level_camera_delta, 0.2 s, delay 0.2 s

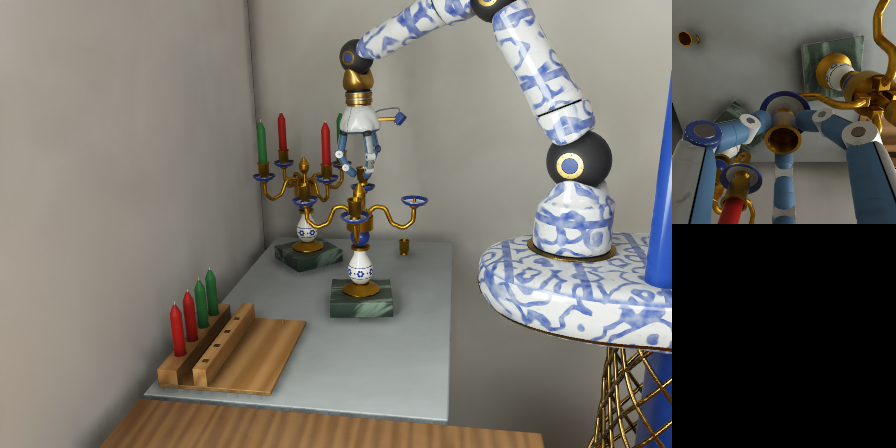R 51 316 1380, 3 100 -1, -65 1 -76, 27, tips 0 -22 147, 18 10 147, -18 11 147. Base. Camera 1395, -1 30 95, 100 3 0

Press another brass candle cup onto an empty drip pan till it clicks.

R500500500500500500473t500522488i474485482m527485482 B500500500
